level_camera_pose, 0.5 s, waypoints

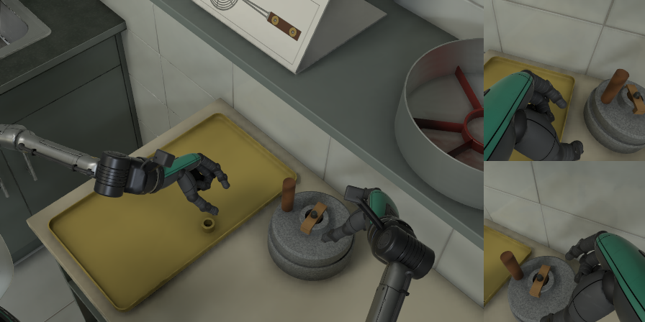R 167 894 605, -52 78 33, 56 2 83, 57, tips 15 -2 125, 15 96 126, 6 43 74, -10 40 66, -21 39 59. L -50 949 691, 66 71 -23, -31 -3 -95, 31, tips 15 -15 124, 15 -78 125, 6 -44 74, -10 -40 66, -22 -39 59. Base. Camera 1100, -1 77 63, 100 1 0
R542724401448578533556502583057t500500500i500500500m500500500r500500500l500500500 L487737423566571477469497405031t500500500i500500500m500500500r500500500l500500500 B500500500

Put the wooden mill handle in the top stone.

done
